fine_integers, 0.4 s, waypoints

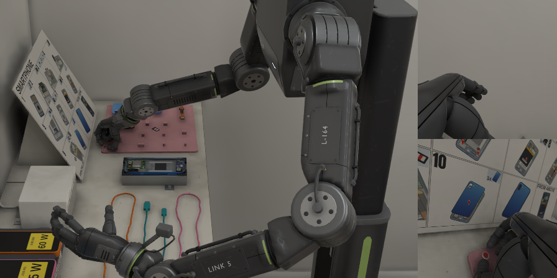R 477 -394 4, 21 13 -97, 64 -77 3, 9, tips 14 24 90, 15 55 91, 5 37 62, -8 34 56, -18 33 50. L 510 270 249, 30 -94 17, -91 -34 -23, 81, tips 13 10 103, 18 -89 104, 3 -89 105, -11 -90 102, -24 -88 86. Base. Camera 450 1328 971, -13 -87 -48, -99 14 3
47702,-39384,389,-28781,-10517,-3715,927,1431,2385,9032,1469,5485,9140,500,3660,6236,-838,3369,5568,-1793,3274,5032,51045,27049,24911,12101,-11134,17079,8060,1263,1029,10332,1775,-8899,10427,333,-8949,10526,-1057,-9013,10209,-2364,-8787,8575,0,0,0

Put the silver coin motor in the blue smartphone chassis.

47678,-39311,258,-28888,-10633,-3669,112,1431,2882,9015,1526,4773,9157,493,3662,6247,-849,3351,5576,-1770,3277,5041,51112,26984,24898,12096,-11144,17085,8060,1263,1028,10332,1775,-8898,10428,333,-8947,10526,-1057,-9014,10208,-2364,-8786,8575,-9,-9,0
